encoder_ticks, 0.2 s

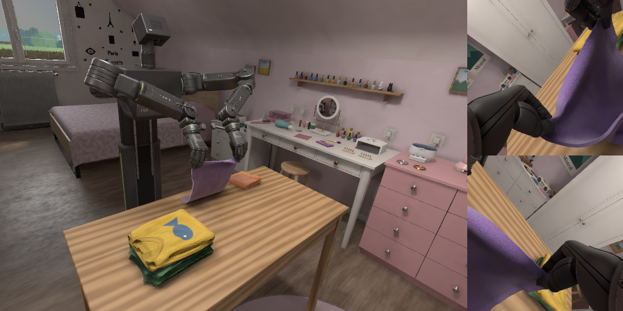R joints 106 19 -118 103 56 -71 92, 556 -48 1000, 6 -17 -98, 100 0 6, 0, tips 10 29 105, 14 42 105, 3 42 108, -11 39 102, -24 40 92. L joints 107 44 -125 114 46 -48 77, 546 153 980, 8 5 -100, -97 25 -7, 2, tips 11 -29 105, 14 -43 106, 4 -44 106, -11 -39 102, -23 -40 92. Torso joints 764. Base. Camera 1243 -529 1387, -67 64 -37, 66 74 8
3249,2261,702,3219,2681,1237,3100,0,10,29,105,14,42,105,3,42,108,-11,39,102,-24,40,92,3269,2549,621,3343,2571,1497,2921,2,11,-29,105,14,-43,106,4,-44,106,-11,-39,102,-23,-40,92,764,0,0,2048

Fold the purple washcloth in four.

3339,2268,677,3321,2727,1220,3159,0,15,50,97,16,31,100,4,34,102,-11,39,102,-23,41,92,3330,2596,611,3439,2583,1480,2870,0,14,-49,97,16,-31,100,4,-37,103,-11,-39,102,-23,-40,92,764,0,0,2048
